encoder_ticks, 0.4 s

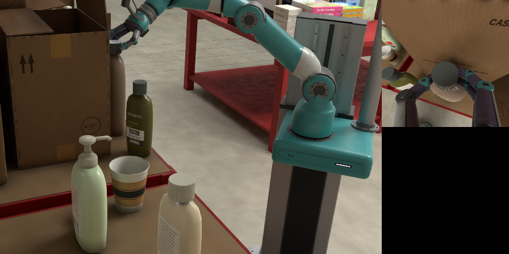R joints 81 44 44 27 73 5, 301 -566 268, 73 -38 -57, -46 -89 0, 36, tips 0 -26 121, 10 25 123, -10 25 122. Torso joints 564. Camera 1625 75 674, -87 -26 -41, -31 95 5
2968,2544,2549,2360,2884,2102,36,0,-26,121,10,25,123,-10,25,122,564

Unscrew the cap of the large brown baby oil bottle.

2966,2539,2548,2346,2890,2113,38,0,-27,121,10,27,123,-10,26,123,563
